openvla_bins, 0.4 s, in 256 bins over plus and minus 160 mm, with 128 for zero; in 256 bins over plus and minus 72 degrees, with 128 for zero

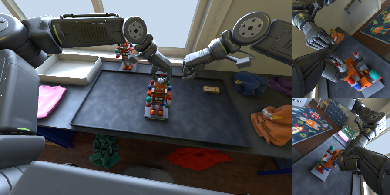R 152 -70 415, -8 60 79, -99 -14 0, 0, tips 29 55 86, 17 35 53, 4 34 53, -8 31 50, -18 32 46. L 56 -71 447, -1 62 79, -99 -10 7, 19, tips 12 -25 104, 20 -58 105, 5 -56 104, -9 -35 47, -18 -35 43. Base. Camera 554, 0 -61 -79

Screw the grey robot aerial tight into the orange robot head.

128 128 128 128 128 128 0 128 128 128 128 128 128 128 128 128 128 128 128 128 128 128 128 128 128 128 159 168 14 128 130 128 128 127 128 128 128 128 128 128 128 128 128 128 128 128 128
